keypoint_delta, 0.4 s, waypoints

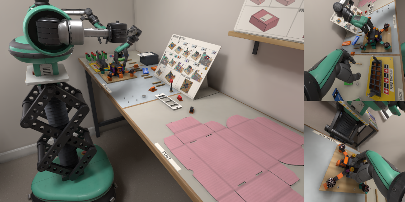R -201 400 1293, 0 100 0, -97 0 -26, 20, tips 15 29 124, 24 64 125, 6 64 125, -10 40 66, -22 39 59. L -361 309 1521, 1 100 0, -92 0 39, 21, tips 15 -22 125, 15 -72 125, 6 -44 75, -10 -40 66, -21 -39 60. Base. Camera 494, 0 47 88, 100 1 0

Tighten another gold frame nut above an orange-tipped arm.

R500502500491500498510500503t501504500i500496500m500495500r500500500l500500500 L500500500503500498495500502t500500500i500500500m499500501r500500501l500500500 B500500500
